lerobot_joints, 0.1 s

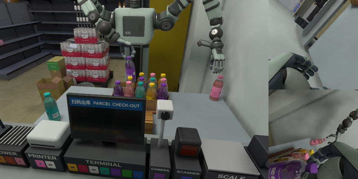R joints 141 20 26 131 -16 -11 -104, 355 -1 196, 25 22 -94, -36 93 12, 18, tips 13 25 104, 18 54 105, 3 57 106, -10 50 102. L joints 149 28 -60 123 -43 6 -48, 350 483 145, -1 0 -100, -99 -12 1, 35, tips 13 -15 104, 18 -63 105, 3 -64 105, -11 -64 103. Torso joints 622. Base. Camera 1199 130 468, -86 -10 -49, -12 99 0
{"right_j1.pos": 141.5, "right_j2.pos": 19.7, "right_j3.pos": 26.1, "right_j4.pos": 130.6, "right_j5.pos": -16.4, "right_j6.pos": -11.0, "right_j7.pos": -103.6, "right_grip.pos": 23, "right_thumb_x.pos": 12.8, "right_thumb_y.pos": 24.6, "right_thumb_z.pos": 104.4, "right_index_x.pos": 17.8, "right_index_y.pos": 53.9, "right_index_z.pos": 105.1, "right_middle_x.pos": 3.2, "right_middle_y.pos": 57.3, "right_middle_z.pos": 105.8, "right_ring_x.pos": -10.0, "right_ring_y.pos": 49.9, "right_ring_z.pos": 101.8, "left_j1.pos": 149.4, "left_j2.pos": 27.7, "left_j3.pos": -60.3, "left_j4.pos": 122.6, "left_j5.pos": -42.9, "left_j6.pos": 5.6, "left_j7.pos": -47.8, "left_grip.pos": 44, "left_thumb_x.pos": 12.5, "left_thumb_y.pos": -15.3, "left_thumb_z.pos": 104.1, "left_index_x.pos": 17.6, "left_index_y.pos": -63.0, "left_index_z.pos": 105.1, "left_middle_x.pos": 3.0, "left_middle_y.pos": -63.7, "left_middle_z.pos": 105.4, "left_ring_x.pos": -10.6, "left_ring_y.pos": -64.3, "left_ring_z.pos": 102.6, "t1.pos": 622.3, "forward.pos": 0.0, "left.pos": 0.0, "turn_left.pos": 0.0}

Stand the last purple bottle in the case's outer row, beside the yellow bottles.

{"right_j1.pos": 141.8, "right_j2.pos": 19.8, "right_j3.pos": 26.1, "right_j4.pos": 130.8, "right_j5.pos": -16.4, "right_j6.pos": -11.0, "right_j7.pos": -103.6, "right_grip.pos": 5, "right_thumb_x.pos": 12.3, "right_thumb_y.pos": 40.7, "right_thumb_z.pos": 99.3, "right_index_x.pos": 17.0, "right_index_y.pos": 45.1, "right_index_z.pos": 102.6, "right_middle_x.pos": 3.6, "right_middle_y.pos": 49.5, "right_middle_z.pos": 102.3, "right_ring_x.pos": -10.0, "right_ring_y.pos": 49.7, "right_ring_z.pos": 101.8, "left_j1.pos": 148.7, "left_j2.pos": 28.0, "left_j3.pos": -60.5, "left_j4.pos": 120.9, "left_j5.pos": -39.3, "left_j6.pos": 9.1, "left_j7.pos": -39.1, "left_grip.pos": 45, "left_thumb_x.pos": 12.3, "left_thumb_y.pos": -15.3, "left_thumb_z.pos": 104.0, "left_index_x.pos": 17.6, "left_index_y.pos": -63.4, "left_index_z.pos": 105.1, "left_middle_x.pos": 3.0, "left_middle_y.pos": -64.1, "left_middle_z.pos": 105.8, "left_ring_x.pos": -10.5, "left_ring_y.pos": -64.3, "left_ring_z.pos": 102.6, "t1.pos": 622.5, "forward.pos": 0.0, "left.pos": 0.0, "turn_left.pos": 0.0}
